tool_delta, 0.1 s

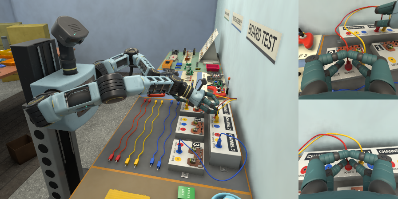R 295 428 814, 88 40 -26, -29 2 -96, 0, tips 19 -4 109, 19 8 109, -19 8 130, -19 -9 130. L 199 461 1002, 84 41 -37, -40 -1 -92, 0, tips 19 4 109, 19 -8 109, -19 -17 131, -19 17 131. Base. Camera 539, -1 43 90, 100 1 0

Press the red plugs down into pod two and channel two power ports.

R498500501500500500500t500501498i500497498m500507499r500493499 L500500501500500500501t500499499i500503499m500500500r500501500 B500500500
